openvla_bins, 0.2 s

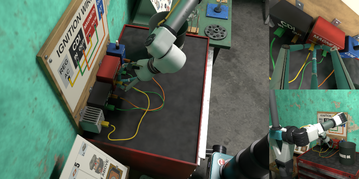R -62 -35 973, -63 23 74, 30 -81 50, 6, tips 0 -20 196, 2 3 198, -3 3 199. Camera 857, -1 -55 -83

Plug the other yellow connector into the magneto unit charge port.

132 129 128 128 128 128 117 128 128 128 128 128 128 128 128 128
